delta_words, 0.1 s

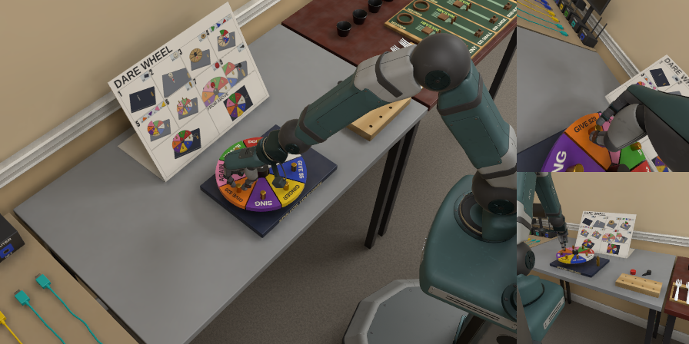R -54 1131 856, -8 100 2, -96 -9 28, 6, tips 15 32 124, 16 60 126, 7 46 62. Base. Camera 1224, 0 78 62, 100 1 0

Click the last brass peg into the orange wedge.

R right 3 up 13 away 3 tipaway 0 open 22t500484500i499517499m500499506 B500500500
